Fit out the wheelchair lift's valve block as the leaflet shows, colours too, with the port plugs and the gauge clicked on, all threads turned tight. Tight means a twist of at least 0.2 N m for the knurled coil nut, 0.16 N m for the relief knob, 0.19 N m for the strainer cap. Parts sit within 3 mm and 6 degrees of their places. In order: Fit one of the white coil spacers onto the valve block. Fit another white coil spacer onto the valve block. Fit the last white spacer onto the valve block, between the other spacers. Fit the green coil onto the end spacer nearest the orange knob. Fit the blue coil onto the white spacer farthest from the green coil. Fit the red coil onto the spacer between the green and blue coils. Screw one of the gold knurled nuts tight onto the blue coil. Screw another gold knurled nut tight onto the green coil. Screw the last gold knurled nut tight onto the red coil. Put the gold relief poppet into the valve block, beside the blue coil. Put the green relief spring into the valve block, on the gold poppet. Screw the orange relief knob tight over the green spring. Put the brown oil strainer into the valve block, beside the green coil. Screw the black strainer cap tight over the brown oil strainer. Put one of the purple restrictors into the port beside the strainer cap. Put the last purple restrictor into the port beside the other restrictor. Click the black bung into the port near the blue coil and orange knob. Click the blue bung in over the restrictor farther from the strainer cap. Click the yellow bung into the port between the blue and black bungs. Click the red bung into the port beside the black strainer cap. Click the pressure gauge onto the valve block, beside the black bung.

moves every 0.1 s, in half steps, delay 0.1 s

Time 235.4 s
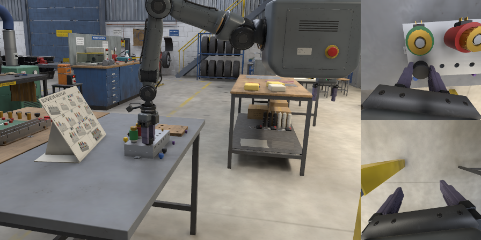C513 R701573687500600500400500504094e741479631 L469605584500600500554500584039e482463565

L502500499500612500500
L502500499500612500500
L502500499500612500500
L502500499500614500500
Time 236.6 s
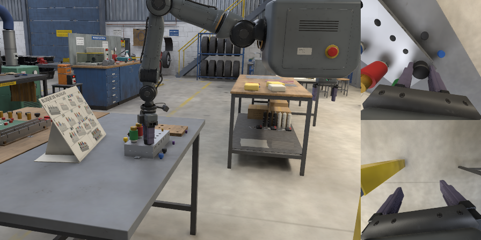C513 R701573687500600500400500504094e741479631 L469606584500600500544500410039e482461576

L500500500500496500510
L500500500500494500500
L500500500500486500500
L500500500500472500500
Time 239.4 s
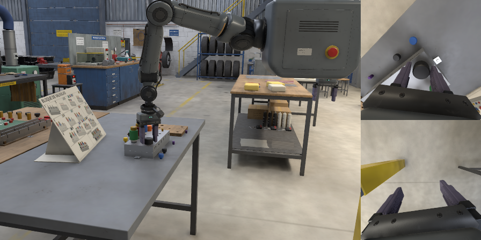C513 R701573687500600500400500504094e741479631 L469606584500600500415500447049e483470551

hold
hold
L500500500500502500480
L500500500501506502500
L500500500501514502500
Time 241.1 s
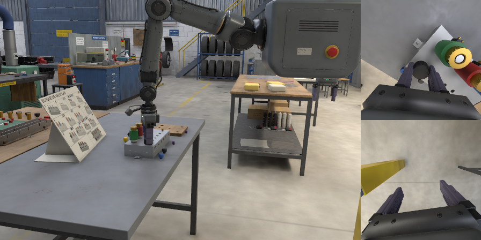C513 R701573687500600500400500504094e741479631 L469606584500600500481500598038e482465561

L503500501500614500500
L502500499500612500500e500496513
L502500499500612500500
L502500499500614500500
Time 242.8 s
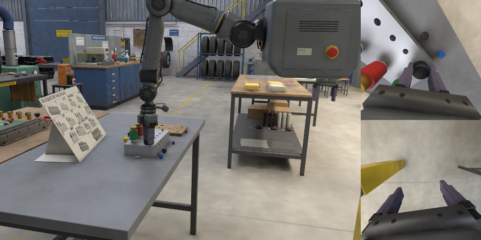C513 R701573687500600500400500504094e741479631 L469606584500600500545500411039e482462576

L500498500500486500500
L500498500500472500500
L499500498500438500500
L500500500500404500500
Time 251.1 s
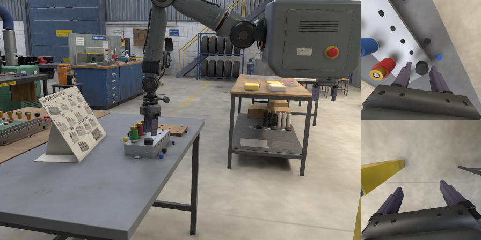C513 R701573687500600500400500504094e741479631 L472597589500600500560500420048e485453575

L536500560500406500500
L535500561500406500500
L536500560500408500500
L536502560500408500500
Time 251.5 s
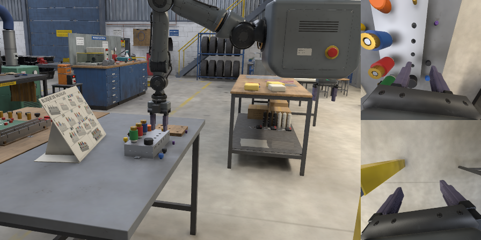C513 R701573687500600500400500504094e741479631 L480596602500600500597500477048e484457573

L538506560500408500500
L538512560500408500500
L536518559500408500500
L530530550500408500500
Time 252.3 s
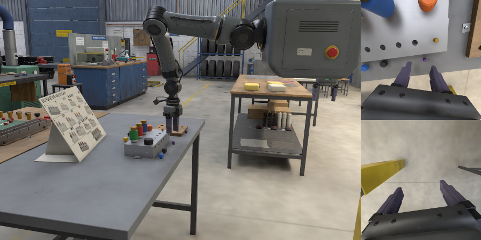C513 R701573687500600500400500504094e741479631 L494606624500600500549500587048e478480578

L500534500
L500518500
hold
hold
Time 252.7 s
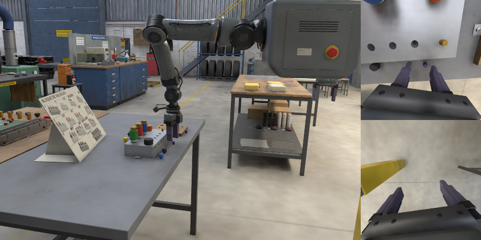C513 R701573687500600500400500504094e741479631 L494614624500600500546500589048e477486580

hold
hold
L503506512500500500478
L506512519
L507520515
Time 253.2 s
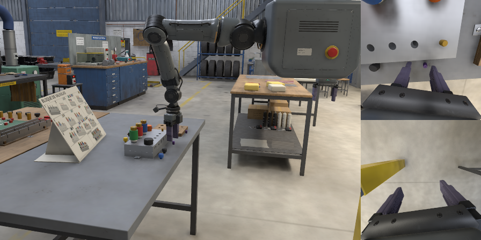C513 R701573687500600500400500504094e741479631 L494614625500600500546500589048e477487580

L502524505
L500518500
L500508500
hold
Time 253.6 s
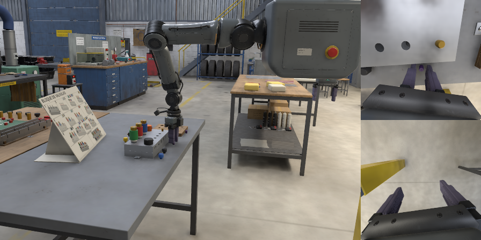C513 R701573687500600500400500504094e741479631 L495619627500600500546500589026e478492582

hold
hold
L500500500500500500482
hold
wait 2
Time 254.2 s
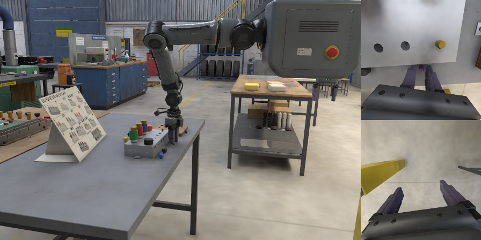C513 R701573687500600500400500504094e741479631 L495619627500600500546500589020e478492582

hold
hold
L500484500
L499454498500500500497
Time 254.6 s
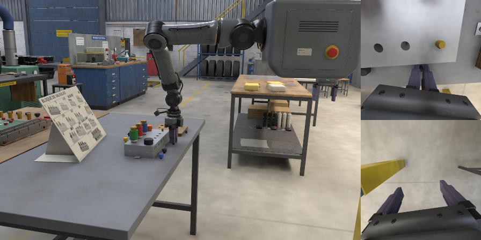C513 R701573687500600500400500504094e741479631 L495619627500600500546500589011e478492582

L488424488500500500497
L474404468500500500497e506402460
L456410443500500500497
L439438420500500500504
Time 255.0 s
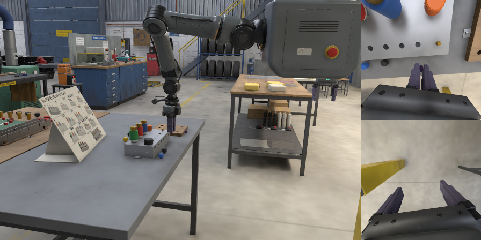C513 R701573687500600500400500504094e741479631 L491601622500600501546500589011e478478577

L431468406
L427490403
L437510419
L459526448
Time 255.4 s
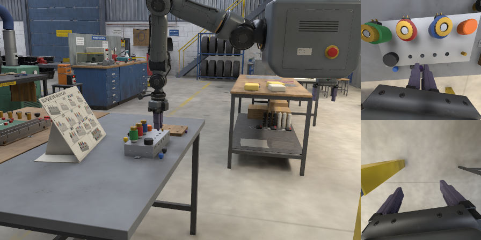C513 R701573687500600500400500504094e741479631 L476596602500600500546500589011e483460568

L480534476
L494534492
L499526498
hold
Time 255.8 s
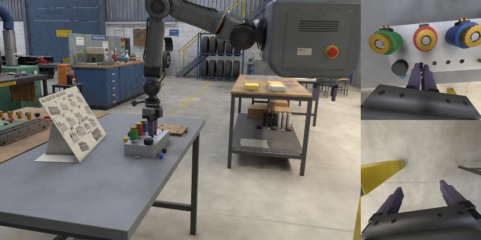C513 R701573687500600500400500504094e741479631 L472602597500600500546500589011e482462569

L500504500
hold
hold
hold
L500504500
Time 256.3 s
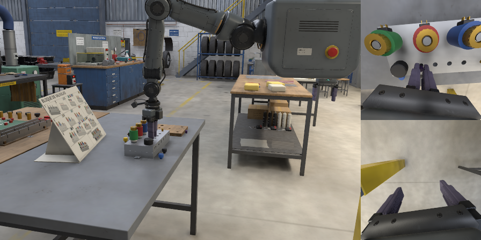C513 R701573687500600500400500504094e741479631 L472603597500600500546500589011e481464570

L500508500
L500510500
L498510501
L498512501
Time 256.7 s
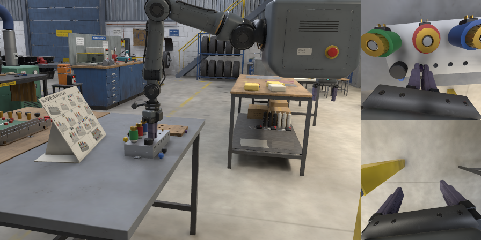C513 R701573687500600500400500504094e741479631 L472605597500600500546500589011e481465570

L500512500
hold
L500502500
hold
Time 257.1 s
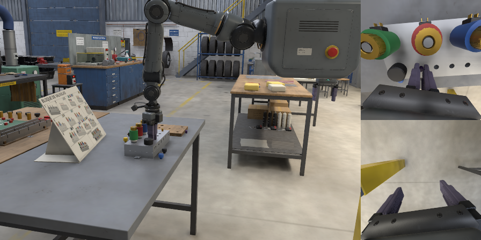C513 R701573687500600500400500504094e741479631 L472607597500600500546500589011e480467571

hold
L500500500500500500515
hold
hold
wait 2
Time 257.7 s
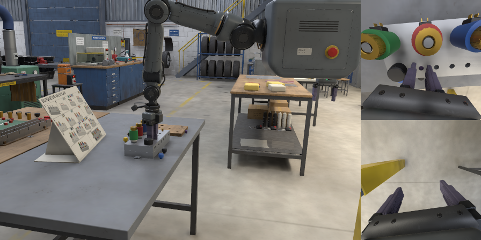C513 R701573687500600500400500504094e741479631 L472607597500600500546500589026e480467571

hold
L501496502
L505484511
L512472525500498500500
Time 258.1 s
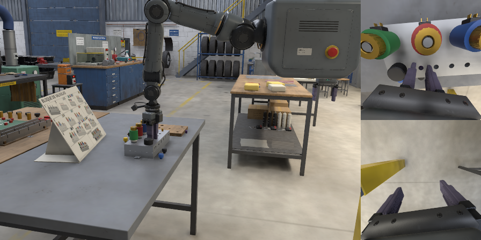C513 R701573687500600500400500504094e741479631 L472606598500600500546500589026e480467571

L528474557500494500500
L546484591500492500500
L557496610497490499500
L559500616497490499500
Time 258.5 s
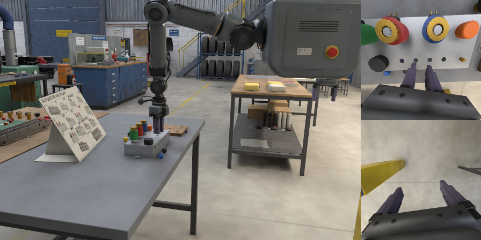C513 R701573687500600500400500504094e741479631 L480602613500600500542500591026e480467571

L559502618500490500500
L559504616500488500500
L559506616500488500500
L560506618500490500500
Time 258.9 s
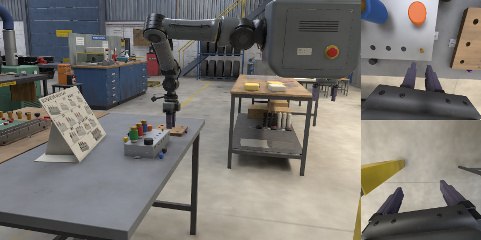C513 R701573687500600500400500504094e741479631 L493602638500600500534500594026e478485580

L559506618500490500500e525610579
L559508616501490502500e537596591
L559514614501490502500e548578599
L555520607500490500500e553554601
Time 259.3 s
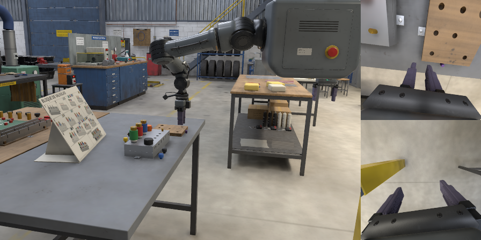C513 R701573687500600500400500504094e741479631 L506604664500600500526500596026e483508596

L540528578500494500500e544530577
L522534547501496502500e531518548
L508538518
L502532504
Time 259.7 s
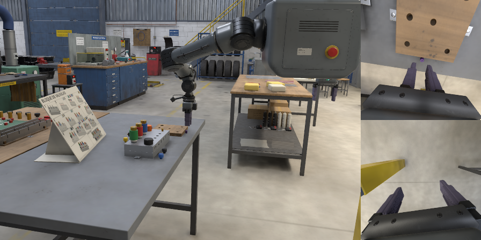C513 R701573687500600500400500504094e741479631 L514611679500600500522500598026e492517613

L499518498
L499506498
hold
hold
hold
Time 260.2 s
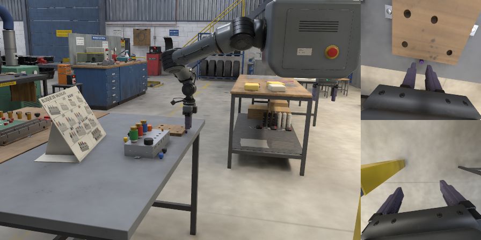C513 R701573687500600500400500504094e741479631 L514614679500600500522500598026e494519614

L498514501
L498526501
L499526498
L502516499
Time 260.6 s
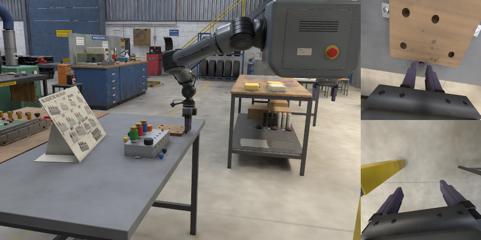C513 R701573687500600500400500504094e741479631 L514617679500600500522500598026e494520614

L500506500
L500502500
hold
hold
hold
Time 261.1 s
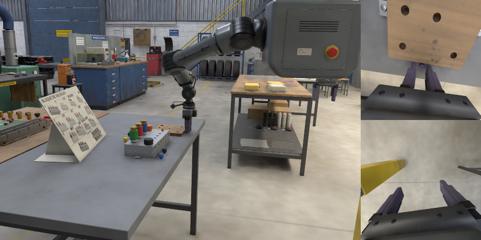C513 R701573687500600500400500504094e741479631 L514619679500600500522500598026e495521615

L498500501500500500482
hold
hold
hold
hold
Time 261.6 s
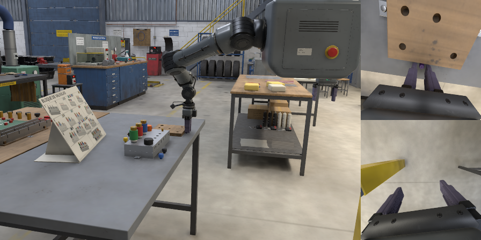C513 R701573687500600500400500504094e741479631 L514619679500600500522500598015e495521615

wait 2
L500500500500500500497
L500484500500500500497
L500454500500500500497
L494434492500500500497
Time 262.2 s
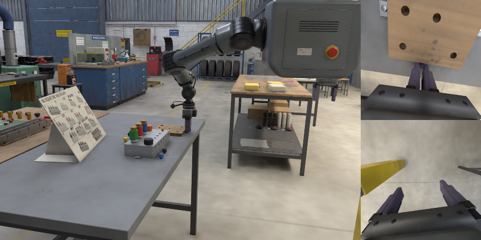C513 R701573687500600500400500504094e741479631 L514618679500600500522500598011e495521614

L485430472500500500497
L471440441500500500497e456444447
L454456409497500499497e448432420
L445468389497500499497e451426408
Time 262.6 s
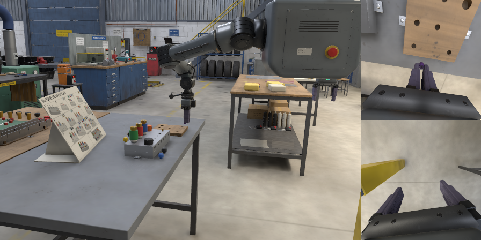C513 R701573687500600500400500504094e741479631 L511604673499600501522499598011e487511607

L443480381499500498497e460422397
L441486382499500498497
L440486382500500500497
L441486384500500500504
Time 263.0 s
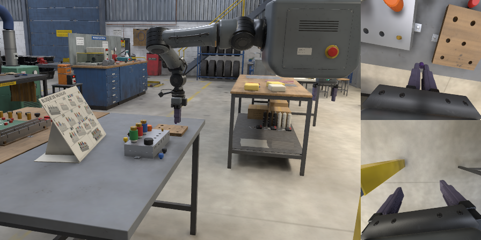C513 R701573687500600500400500504094e741479631 L498598647500600500522500598011e478494586

L442488383
L442492383e512416431
L442498383e517428437
L451508403
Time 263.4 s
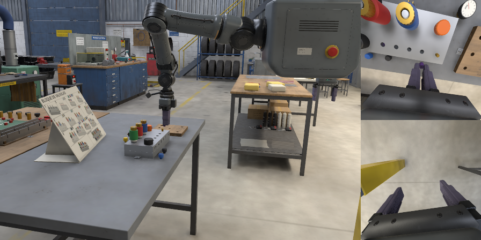C513 R701573687500600500400500504094e741479631 L485596622500600500522500598010e479474569

L469522437
L484532470
L495534489
L498526496
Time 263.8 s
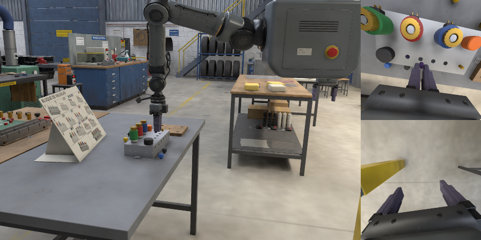C513 R701573687500600500400500504094e741479631 L477600607500600500522500598010e480468564

hold
L498502501
L501500502
hold
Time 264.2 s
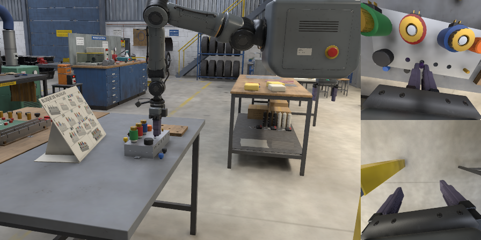C513 R701573687500600500400500504094e741479631 L476603606500600500522500598010e480470566

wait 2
L504504498
L506506499
L506506499
L503504501
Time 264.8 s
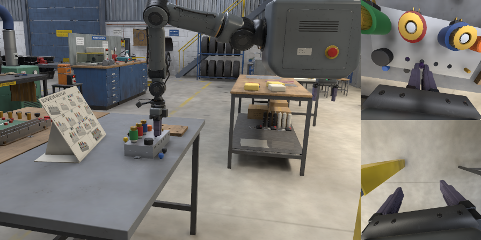C513 R701573687500600500400500504094e741479631 L477604606500600500522500598010e479471566

L500506500
L500510500
L500512500
L500514500
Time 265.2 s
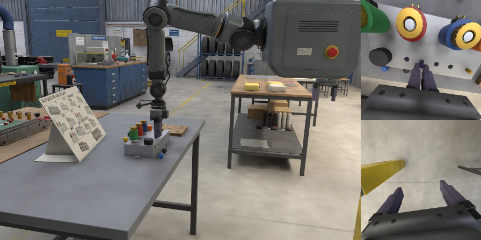C513 R701573687500600500400500504094e741479631 L478605606500600500522500598010e479472567

hold
hold
hold
L505502498
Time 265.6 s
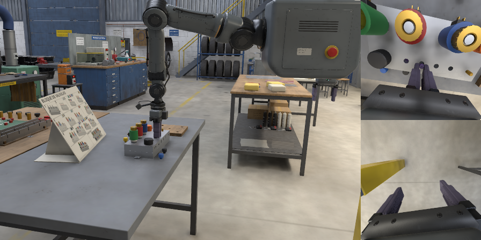C513 R701573687500600500400500504094e741479631 L477606607499600500522500598011e479473567

L506496499
L505492498
L502492499
L498494501
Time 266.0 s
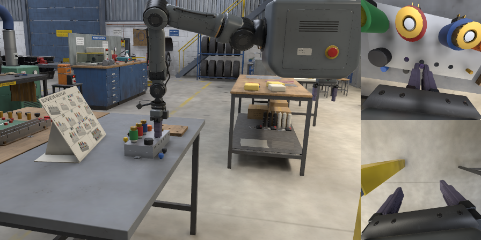C513 R701573687500600500400500504094e741479631 L478605606500600500522500598010e479472567

hold
hold
hold
L504502498
L506502499
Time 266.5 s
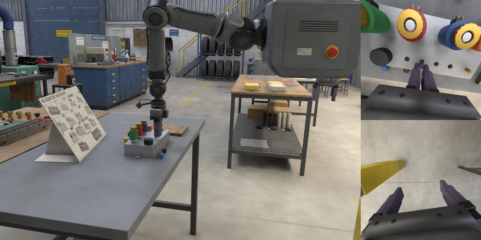C513 R701573687500600500400500504094e741479631 L478605606500600500522500598011e479471566

L504504500
L500504500
L500506500
L500510500
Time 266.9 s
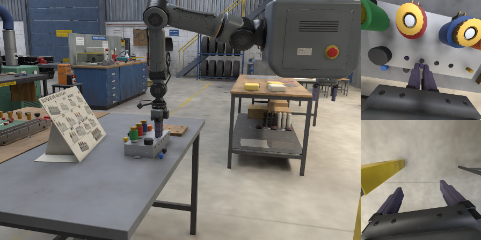C513 R701573687500600500400500504094e741479631 L478605606500600500522500598011e479472567

L500514500
L500518500
L502516499
hold
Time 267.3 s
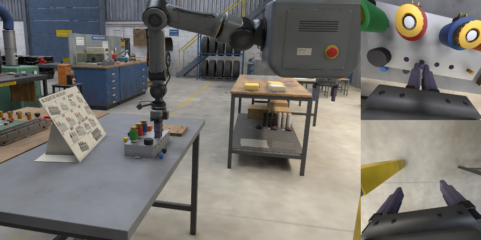C513 R701573687500600500400500504094e741479631 L478606606499600500522500598011e479473567

hold
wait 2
L505508498
L504508498
L504506498
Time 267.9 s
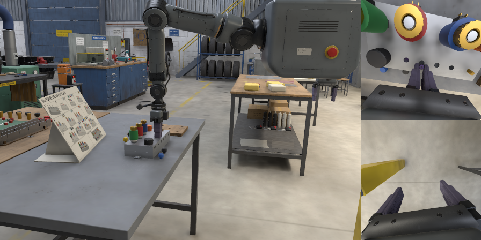C513 R701573687500600500400500504094e741479631 L478607606499600500522500598011e479473567

hold
L504506500
hold
L506508499
L508506498
hold
L505508498
L505508496
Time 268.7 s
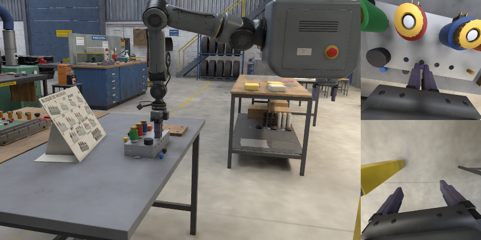C513 R701573687500600500400500504094e741479631 L478607606499600500522500598011e479473567

L504506494
hold
L500508496
L499508494
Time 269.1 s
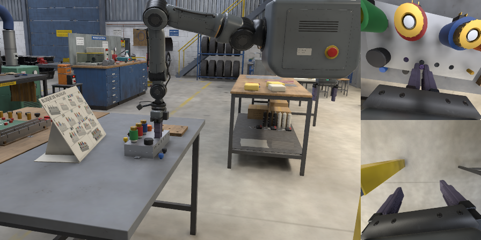C513 R701573687500600500400500504094e741479631 L478607606499600500522500598011e479472567

L498506495
L497506497
hold
L495506498
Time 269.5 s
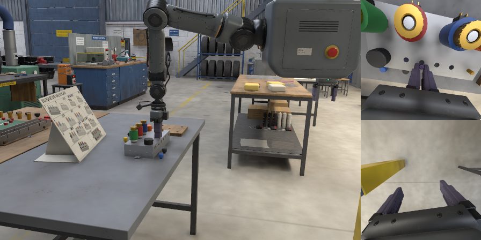C513 R701573687500600500400500504094e741479631 L478607606500600500522500598011e479472567

L496506500
L499506503
L502504499
L503504497
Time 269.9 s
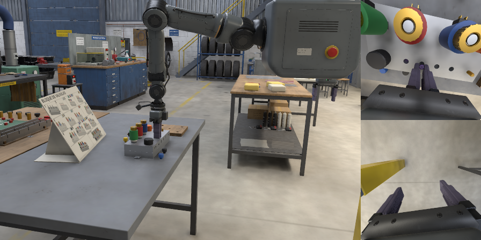C513 R701573687500600500400500504094e741479631 L477607607499600500522500598011e479473568

hold
L503506497
L503508497
hold
L504508498
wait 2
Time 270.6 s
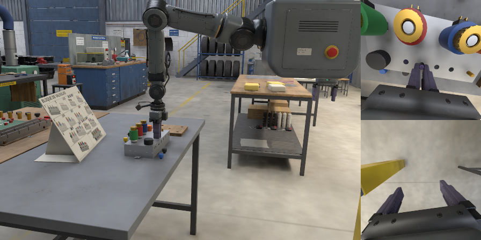C513 R701573687500600500400500504094e741479631 L477607607499600500522500598011e479473568

L505506498501500497500
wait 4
L505508498
hold
L504506498
L504506500
L507506501
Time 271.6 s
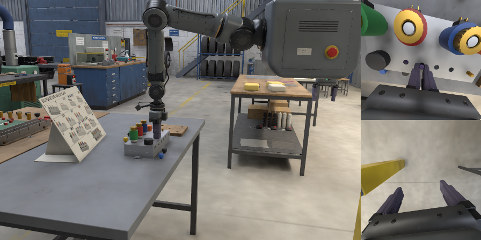C513 R701573687500600500400500504094e741479631 L476607607500600501522499598011e479473568

hold
L509508500
L512506501
L513506499
